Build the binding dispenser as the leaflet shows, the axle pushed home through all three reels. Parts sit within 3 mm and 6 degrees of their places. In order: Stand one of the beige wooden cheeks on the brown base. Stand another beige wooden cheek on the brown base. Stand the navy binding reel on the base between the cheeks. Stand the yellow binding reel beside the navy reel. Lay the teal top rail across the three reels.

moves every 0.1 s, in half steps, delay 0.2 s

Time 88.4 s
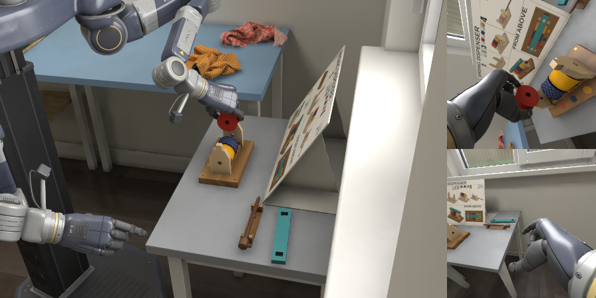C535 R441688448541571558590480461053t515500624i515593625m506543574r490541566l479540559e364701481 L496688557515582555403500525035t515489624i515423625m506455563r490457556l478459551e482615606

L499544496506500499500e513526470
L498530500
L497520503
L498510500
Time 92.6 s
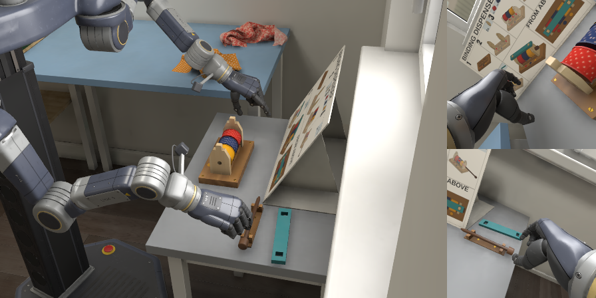C535 R500700462523594525596483477024t515520624i515574625m506543574r490541566l479540559e398693475 L513703588528595511413521545054t515501624i515405626m506457574r490459566l479461560e430618642

hold
hold
hold
hold
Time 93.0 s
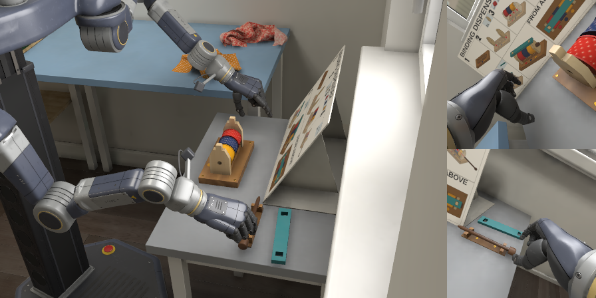C535 R502703462522595523596483477025t515519624i515574625m506543574r490541566l479540559e398694475 L514705590529595509414522545054t515501624i515405626m506457574r490459566l479461560e429618643

R497500497
L500498498
hold
L498498499
hold
Rt500503500i500498500
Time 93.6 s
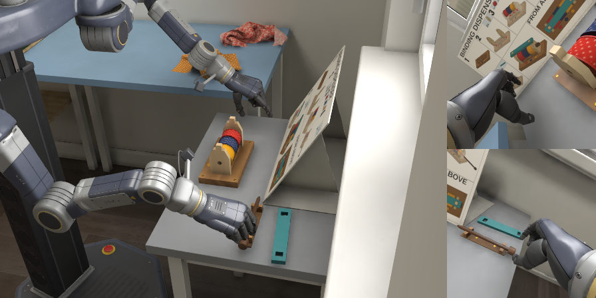C535 R502703462522595523596483477025t515519624i515574625m506543574r490541566l479540559e398694475 L515705590529595509414522545054t515501624i515405626m506457574r490459566l479461560e430618642

R500516502t500505500i500495500
R505538505500502500500t500505500
R506544507500504500500t500504500i500495500
R503536505t500504500i500495500
R500526502t500504500i500495500
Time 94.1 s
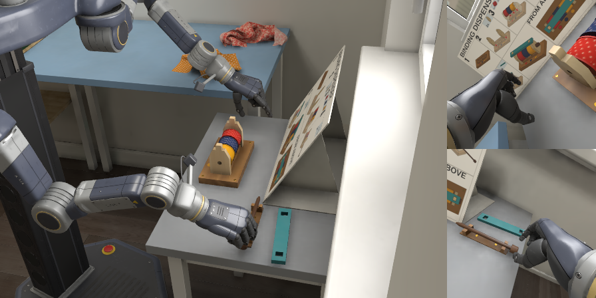C535 R503709462522595523596483476018t515524624i515570625m506543574r490541566l479540559e397694475 L515705590529595509414522545054t515501624i515405626m506457574r490459566l479461560e430619643

R498516500t500504500i500495500
R498508500t500504500i500495500
Rt500504500i500495500
Rt500501500i500494500
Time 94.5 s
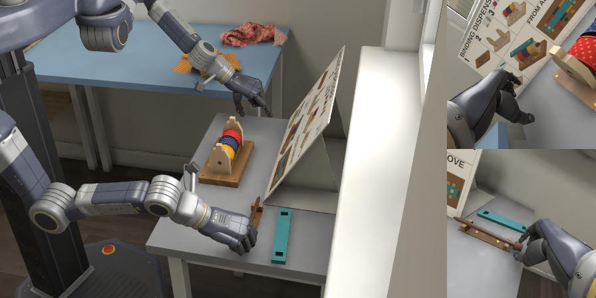C535 R503714463523595523595483475011t515528624i515564626m506543574r490541566l479540559e395695476 L515705590529595509414522545054t515501624i515405626m506457574r490459566l479461560e430619643

Rt501509498i502490497m500500499
Rt502522492i504479491m500500497r500500497l500500498
Rt504533485i506470484
Ri505470485m500500497r500500497l500500497
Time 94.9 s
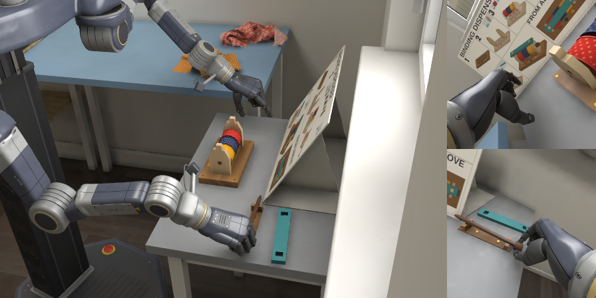C535 R503714463523595522595483475008t515530625i516561626m506543573r490541566l479540559e395695476 L515705590529595509414522545054t515501624i515405626m506457574r490459566l479461560e430619643

Rt503532486i505469485m500500497r500500497
Rm500500497l501501498
Rm500500497r500500497l501501498
hold
Rm500500497r500500497l500500498
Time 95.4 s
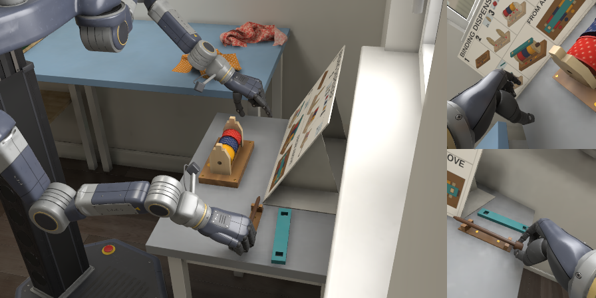C535 R503714463523595522595483475006t515531624i516561625m507544569r490540561l479540555e395695476 L515705590529595509414522545054t515501624i515405626m506457574r490459566l479461560e430619643

R498484499
R496466501t504532486m500500497r499501498l500500498
R482450511500500498500
R465442525
R444454541500500498500m500501499r500501499l500501499
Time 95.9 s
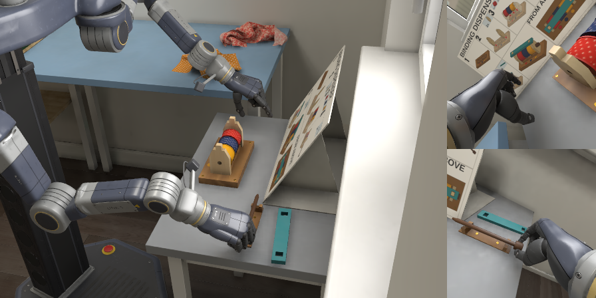C535 R503711463523595522595483475006t515532624i516561625m507544565r490541558l479540553e396695476 L515705590529595509414522545054t515501624i515405626m506457574r490459566l479461560e430619643

R428474553
R422492558501498498500
R424504560501498498500m500501499r500501499
R439510552500500498500
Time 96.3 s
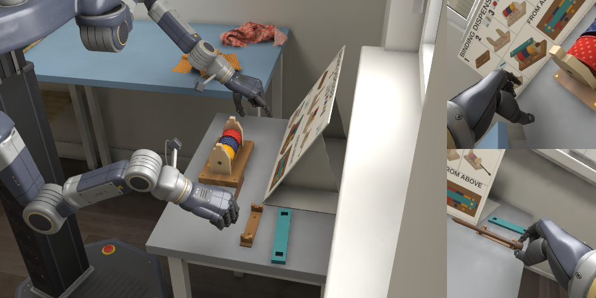C535 R492702471525594522595481475006t515532624i516561625m507544563r490542557l478541551e388698478 L515705590529595509414522545054t515501624i515405626m506457574r490459566l479461560e430619643

R454512540500500498500
R470512528
R483508516
R494504508
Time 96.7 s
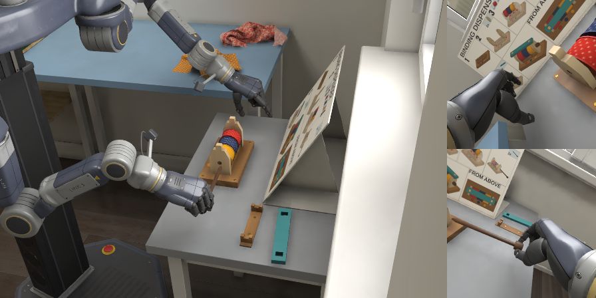C535 R479703483527594522595479475007t515532624i516561625m507545563r490543556l478542551e374701479 L514705590529595509414522545054t515501624i515405626m506457574r490459566l479461560e430618642

R497504505
R497502503
hold
hold
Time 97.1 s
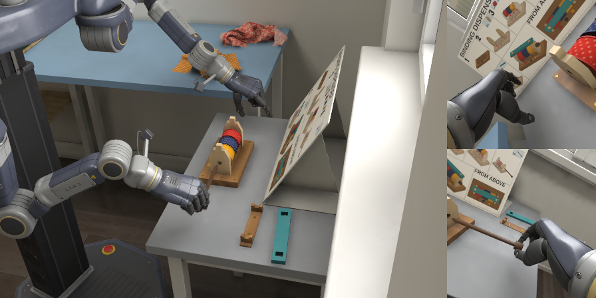C535 R477705485526594522595479476007t515532624i516561625m507545562r490543556l478542551e371701479 L515705590529595509414522545054t515501624i515405626m506457574r490459566l479461560e430619642

R499500504502502500500
R500502510502506500500
R501502512
R501498514
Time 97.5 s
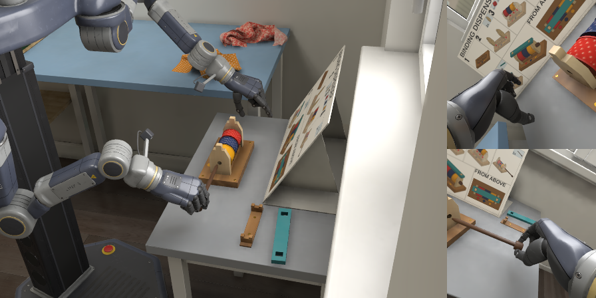C535 R477705486527594522594479474007t515532624i516561625m507545562r490543556l478542551e371701479 L515705590529595509414522545054t515501624i515405626m506457574r490459566l479461560e430619642

R502498516
R502498516498500500500
R503498514t506532486
R501498512
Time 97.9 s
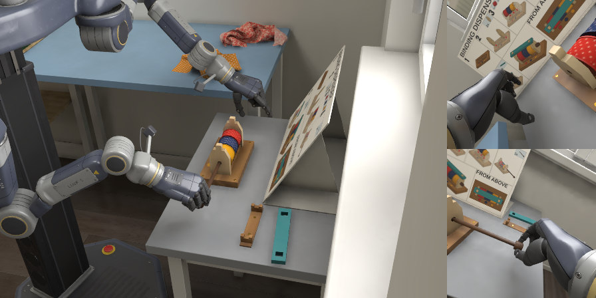C535 R478705490527594522594479473007t515532624i516561625m507545562r490543556l478542551e371701479 L515705590529595509414522545054t515501624i515405626m506457574r490459566l479461560e430619642

R500498508
hold
hold
hold
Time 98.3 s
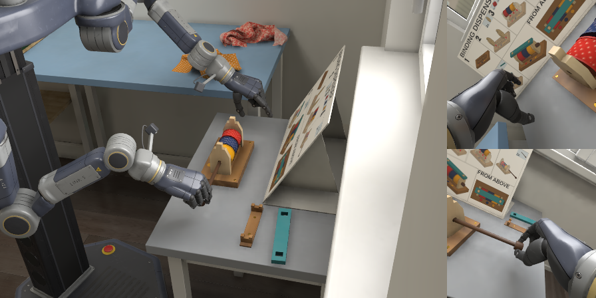C535 R478705491527594521594479473007t515532624i516561625m507545562r490543556l478542551e372701479 L515705589529595509414522545054t515501624i515405626m506457574r490459566l479461560e430619642

R497504505t503517495i502483494 L498498500
R497510505t501500500i500499500
R499512502t500499500i500501500
R498512500t501498500i501503500
R497510497t500497500i500503500
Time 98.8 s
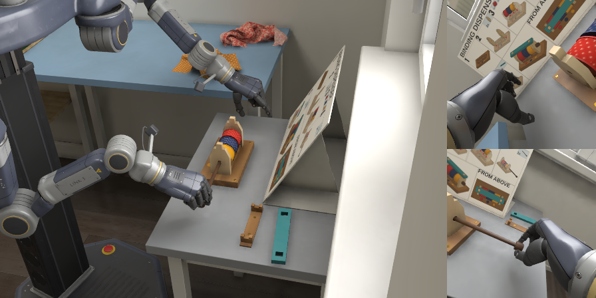C535 R478706491527594521594479473009t514530624i515562626m507545562r490543556l478542551e372701479 L515705590529595509414522545054t515501624i515405626m506457574r490459566l479461560e430618642

R497506497t500494500i500506500m500500502r500499502l500499501
R498504499t500495500m500499506r500497503l501497503
R497504497t500497500i499503500r500498506l500498505
R495502489m500500506r500499504l500499503
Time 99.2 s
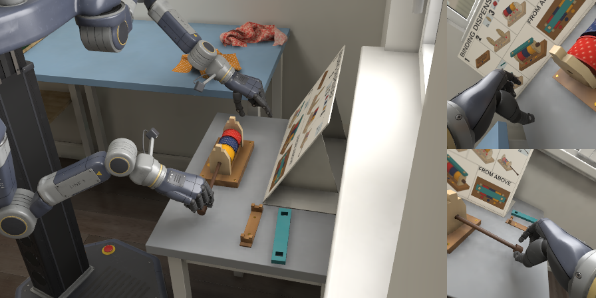C535 R478708491527594521594479473016t514525624i516567626m507545564r490542557l478541552e370701479 L515705590529595509414522545054t515501624i515405626m506457574r490459566l479461560e430618643

R491502480m500500505r500500503l500500502
R485506473m500500502r500500502l501500502
R479512472500498500500m499500502r500500502
R475518483500496500500m499500502r500500502
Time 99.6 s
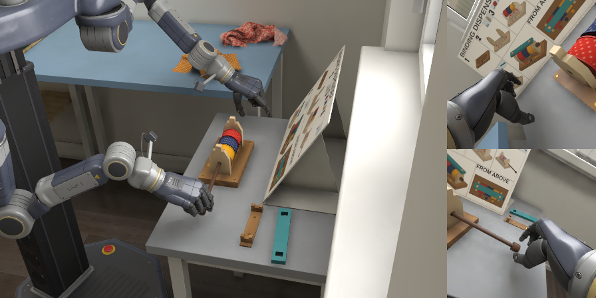C535 R477709488527594521594479473018t514524624i515569626m507544571r490540562l478539556e369701479 L515705590529595509414522545054t515501624i515405626m506457574r490459566l479461560e430618643

R475520498500496500500r500500502l500500502
R484514502t501501500r500500502
Rm500500501l500500502
R498500500r500500501
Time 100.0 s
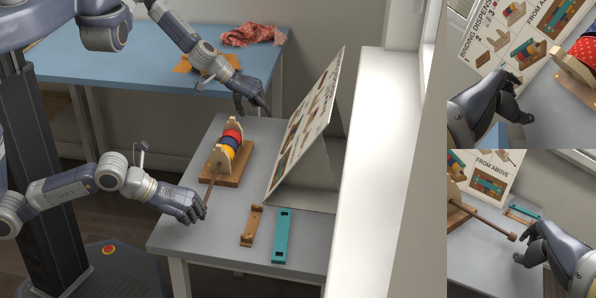C535 R473713486526594522595479475018t514524624i515569626m506544573r490540565l479539558e363702478 L515705590529595509414522545054t515501624i515405626m506457574r490459566l479461560e430618642

hold
R496498501m500500501
R495498505
R495498512
R497492513
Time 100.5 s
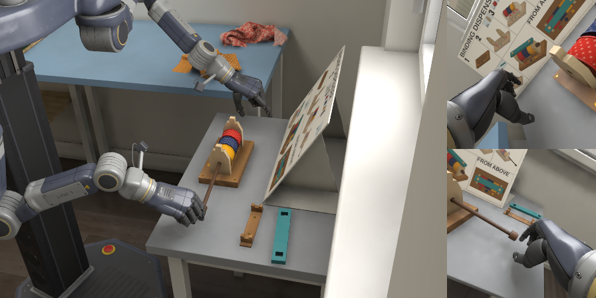C535 R472714486526594522595479475017t515524624i515569626m506544574r490540566l479539560e362701478 L515705590529595509414522545054t515501624i515405626m506457574r490459566l479461560e430618642

R499488511
R500484510
R501480512
R503478512
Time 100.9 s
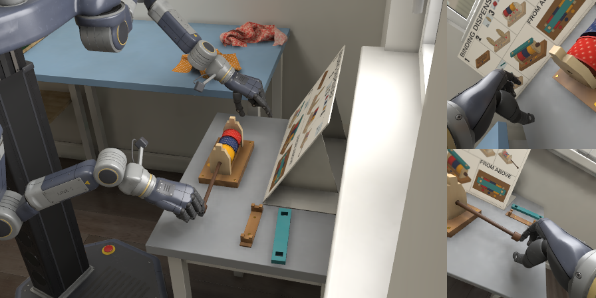C535 R472712489526594522595480475017t515524624i515569626m506544574r490540566l479539560e362701478 L515705590529595509414522545054t515501624i515405626m506457574r490459566l479461560e430618642

R502478516
R504478524i501499499
R505480528
R501486522i501498499
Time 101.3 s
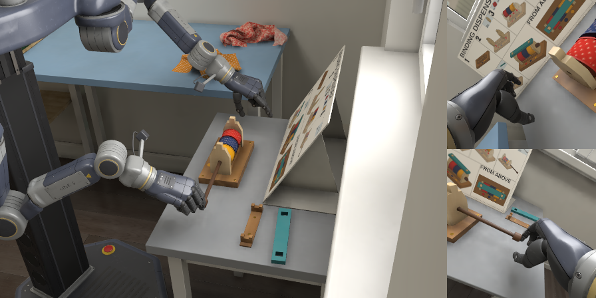C535 R473708490526594521595480474018t515524624i514570626m506544574r490540566l479539560e365702478 L515705589529595509414522545054t515501624i515405626m506457574r490459566l479461560e430618642

hold
hold
Ri502498500
hold
R500498508
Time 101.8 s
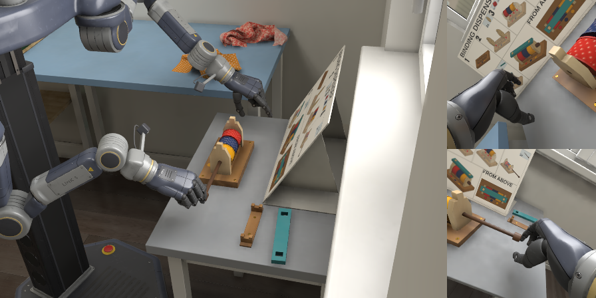C535 R473706493526594521594480474018t515524624i514570625m506544574r490540566l479539560e367701478 L515705590529595509414522545054t515501624i515405626m506457574r490459566l479461560e430618642

R502494516
R504490526i501498501
R503488530
R503490530
R505492528
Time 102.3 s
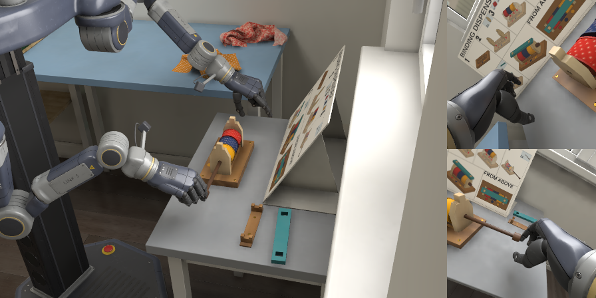C535 R474705494526594521594479474018t515524624i515570625m506544574r490540566l479539560e369701479 L515705590529595509414522545054t515501624i515405626m506457574r490459566l479461560e430618642

R505494530
R501498522
R500500516
hold
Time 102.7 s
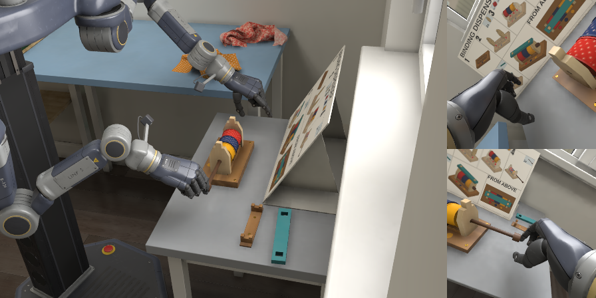C535 R475703499526594521594479474018t515524624i514570626m506544574r490540566l479539560e372701479 L515705590529595509414522545054t515501624i515405626m506457574r490459566l479461560e430618642

Ri503497499
R499500513
R500502525
R501504537
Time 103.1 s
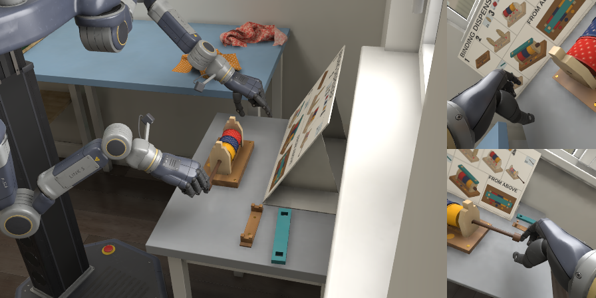C535 R475703499526594521594479474018t515524624i514570626m506544574r490540566l479539560e372701479 L515705590529595509414522545054t515501624i515405626m506457574r490459566l479461560e430618642

R502510543i502497500
R503516545
R504514542
R503508538i502498500
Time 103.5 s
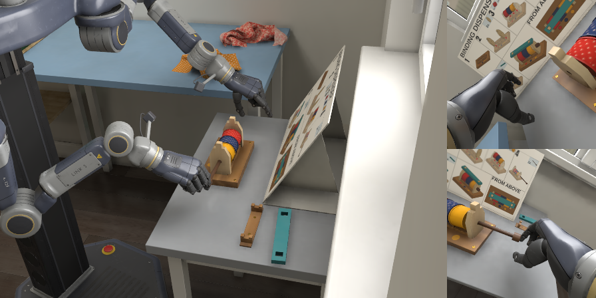C535 R476704503526594521594479474017t515524624i515569625m506544574r490540566l479539560e373701479 L514705589529595509414522545054t515501624i515405626m506457574r490459566l479461560e430618642

R503504528
hold
Ri501499500
hold
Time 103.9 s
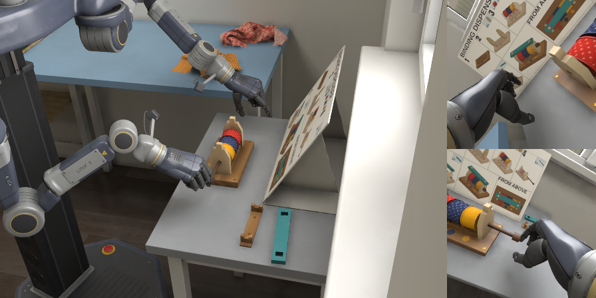C535 R477706509526594521594479474017t515524624i516568625m506544574r490540566l479539560e374701480 L515705590529595509414522545054t515501624i515405626m506457574r490459566l479461560e430618642

R499500513
R504502524i501500500
R509504537
R509504545
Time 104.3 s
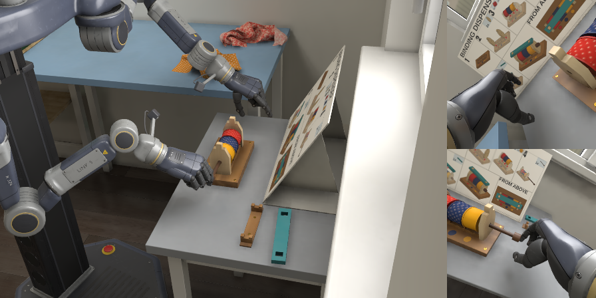C535 R477706510526594521594479474017t515524624i515568625m506544574r490540566l479539560e374701480 L515705590529595509414522545054t515501624i515405626m506457574r490459566l479461560e430618642

R508502548
R508500548
R507500546
R504500534
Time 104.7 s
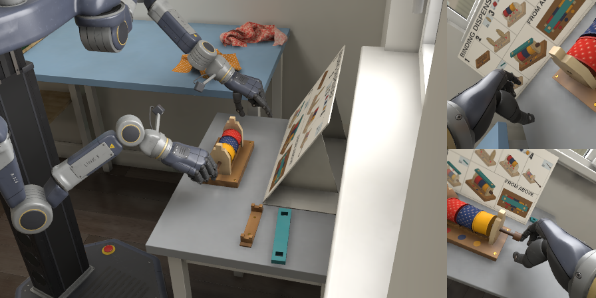C535 R480707517526594521594480474017t515524624i515570625m506544574r490540566l479539560e378700482 L515705590529595509414522545054t515501624i515405626m506457574r490459566l479461560e430618642

hold
hold
hold
R496496499
R495492489
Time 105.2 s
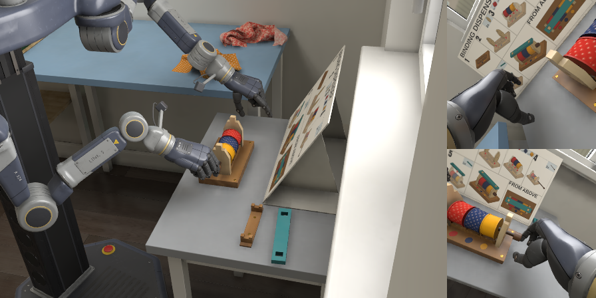C535 R481707521526594521594480474018t515524624i515570625m506544574r490540566l479539560e380700483 L515705590529595509414522545054t515501624i515405626m506457574r490459566l479461560e430618642

R497480488
R499468494
R499474502
R500490508i499500500
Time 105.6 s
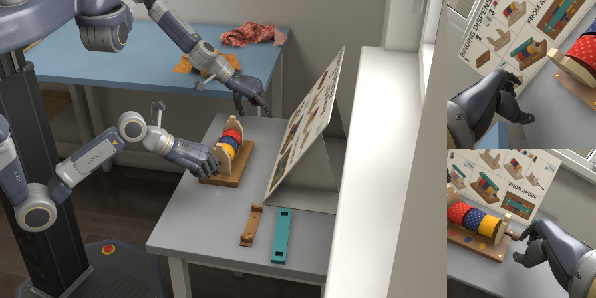C535 R480705520526594522595479475017t515524624i516569625m506544574r490540566l479539560e380700482 L515705590529595509414522545054t515501624i515405626m506457574r490459566l479461560e430618643

R500502510i499501500
R499506506
R499504502
R498502500i499500500
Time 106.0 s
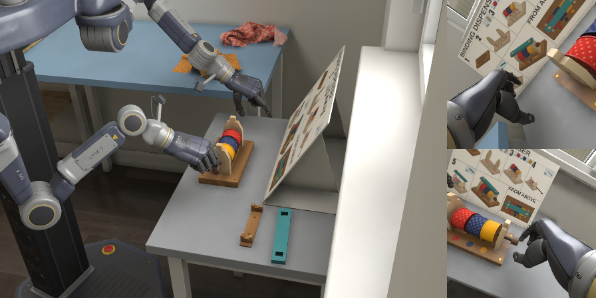C535 R481702521526594522595480475017t515524624i516569625m506544574r490540566l479539560e382699483 L515705590529595509414522545054t515501624i515405626m506457574r490459566l479461560e430618643

R496500493
R495500487
R495510489
R496518493
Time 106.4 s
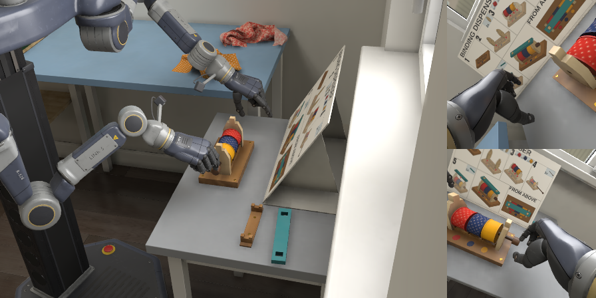C535 R481703521526594522595479476018t515524624i515570625m506544574r490540566l479539560e382699483 L515705590529595509414522545054t515501624i515405626m506457574r490459566l479461560e430618642

R498518500
R500510508
R502504516
R502500518
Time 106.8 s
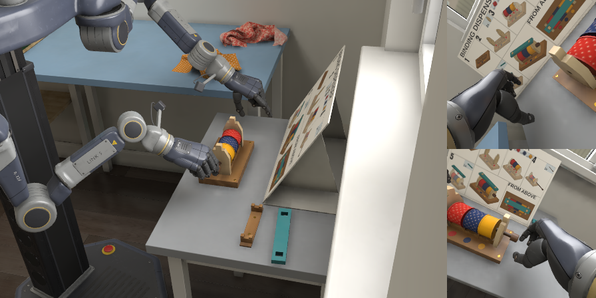C535 R480706519526594522595480475017t515524624i515570625m506544574r490540566l479539560e380700482 L515705590529595509414522545054t515501624i515405626m506457574r490459566l479461560e430618642

R501500520
R502498524i501499500
R501498522
hold
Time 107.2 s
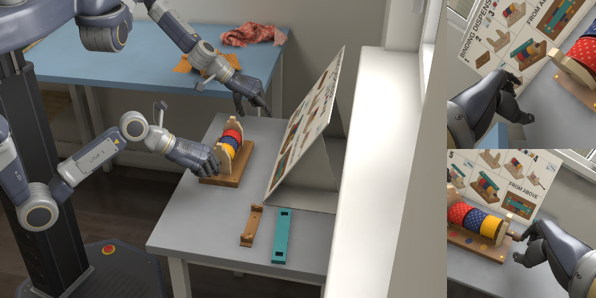C535 R481707521526594521594480474018t515524624i514570625m506544574r490540566l479539560e381700483 L515705589529595509414522545054t515501624i515405626m506457574r490459566l479461560e430618642

hold
hold
Ri502498500
hold
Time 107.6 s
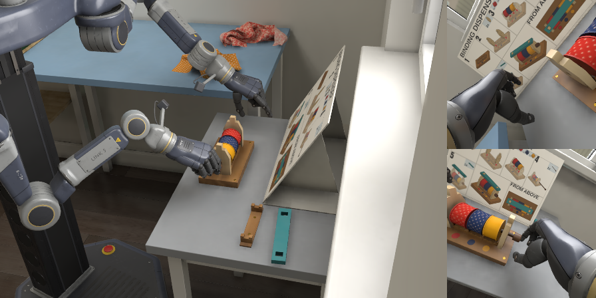C535 R481707522526594521594480474018t515524624i514570625m506544574r490540566l479539560e382699483 L515705590529595509414522545054t515501624i515405626m506457574r490459566l479461560e430618642

hold
hold
R497498521
R497500530
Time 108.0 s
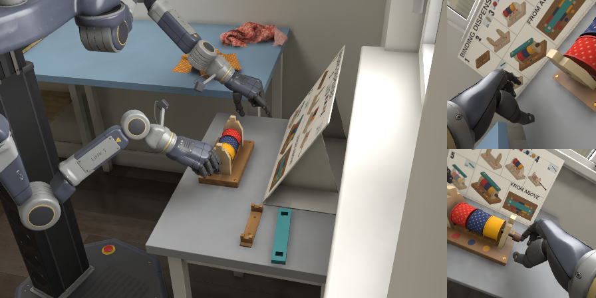C535 R481707522526594521594480474018t515524624i514570625m506544574r490540566l479539560e382699483 L515705590529595509414522545054t515501624i515405626m506457574r490459566l479461560e430618642

R498498533i502497500
R499498529
R499498523
R499498513i503496500
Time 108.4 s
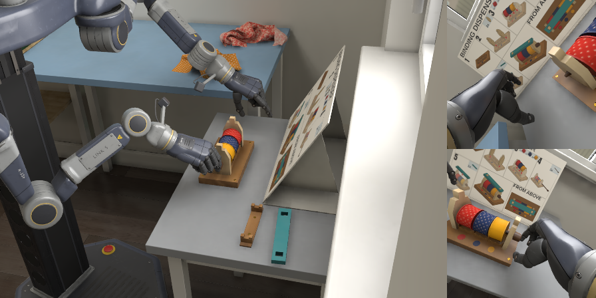C535 R482707526526594521594479474018t515524624i514571625m506544574r490540566l479539560e383699484 L515705590529595509414522545054t515501624i515405626m506457574r490459566l479461560e430618642

R497498497i503496500
R495498481
R493490471
R492484467i500499500
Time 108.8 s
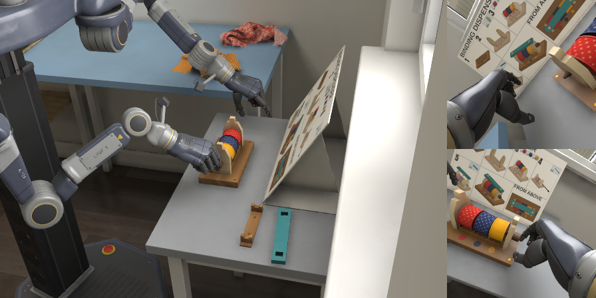C535 R482707525526594521595479475017t515525624i516569626m506544574r490540566l479539560e383699484 L515705590529595509414522545054t515501624i515405626m506457574r490459566l479461560e430618642

R491486473i499502500
R493488481
Ri499502500
Ri499501500
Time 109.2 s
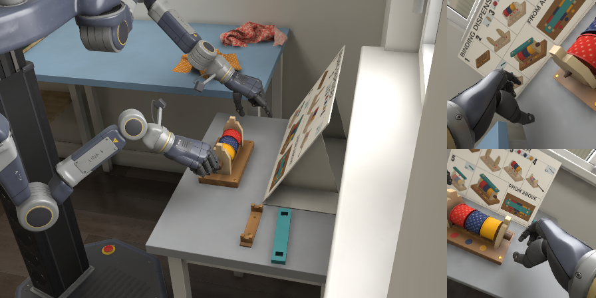C535 R480704520526594522595479475017t515524624i517568626m506544574r490540566l479539560e381700483 L515705590529595509414522545054t515501624i515405626m506457574r490459566l479461560e430618643

R498500499
hold
Ri499500500
R500496498t499495500i499505500
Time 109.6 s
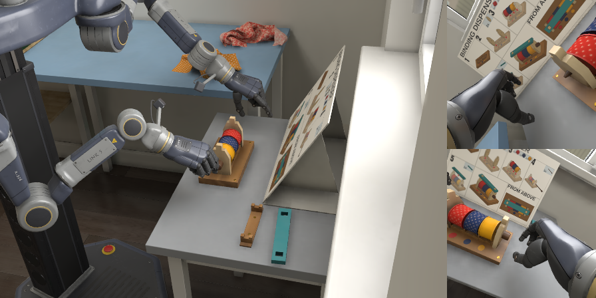C535 R480704519526594522595480475017t515525624i516569626m506544574r490540566l479539560e380700482 L515705590529595509414522545054t515501624i515405626m506457574r490459566l479461560e430618643

R504482491t500488500i500512500
R513468476502498501500i500511500e519494510
R536468454505496505500
R558476436508496506500
R572490423508496508500
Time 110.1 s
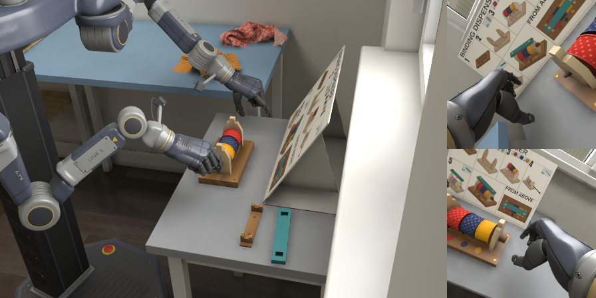C535 R482700516525594522595480476031t515515624i515579626m506544574r490540566l479539560e383699483 L515705590529595509414522545054t515501624i515405626m506457574r490459566l479461560e430618642

R576500422508496508500
R577506421508496508500
R578510423510494506500
R578516425510494506500
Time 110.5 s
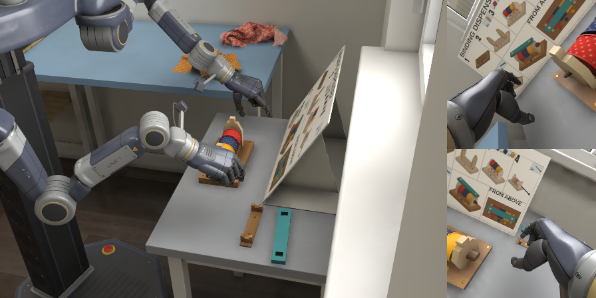C535 R497698501518594529597488478035t515513624i515581626m506544574r490540566l479539560e396695483 L515705590529595509414522545054t515501624i515405626m506457574r490459566l479461560e430618642

R576520426508496508500
R575522428508496508500
R568526434508498506500
R550524451505498503500
